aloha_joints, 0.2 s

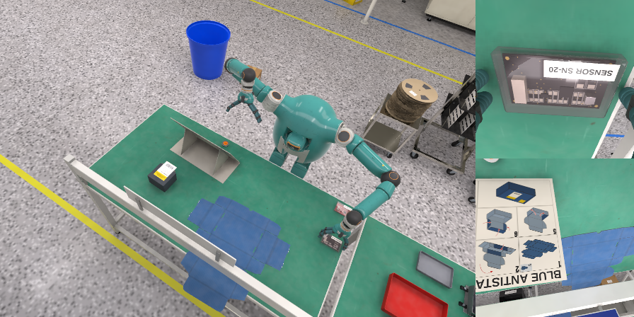R joints 112 117 -49 130 129 -93 -42, 297 -302 348, 32 17 -93, -6 99 16, 126, tips 0 -100 128, 12 99 132, -12 99 131. L joints 64 86 -58 93 88 -66 -66, 514 441 20, 21 -3 -98, 0 100 -3, 122, tips 0 71 145, 12 -69 147, -12 -69 147. Torso joints 456. Base. Camera 1303 137 1464, -54 -23 -81, -51 85 10
[1.111, 1.502, -1.011, 1.624, 1.533, -1.150, -1.153, 0.97, 0.000, 0.071, 0.145, 0.012, -0.069, 0.147, -0.012, -0.069, 0.147, 1.948, 2.035, -0.854, 2.271, 2.246, -1.628, -0.727, 1.00, 0.000, -0.100, 0.128, 0.012, 0.099, 0.132, -0.012, 0.099, 0.131, 0.456, 0.000, 0.000, 0.000]

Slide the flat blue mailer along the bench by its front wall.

[1.111, 1.503, -1.011, 1.624, 1.533, -1.150, -1.153, 0.97, 0.000, 0.070, 0.145, 0.012, -0.069, 0.147, -0.012, -0.068, 0.147, 1.948, 2.035, -0.854, 2.271, 2.246, -1.628, -0.728, 1.00, 0.000, -0.102, 0.126, 0.012, 0.102, 0.129, -0.012, 0.102, 0.129, 0.456, 0.000, 0.000, 0.000]
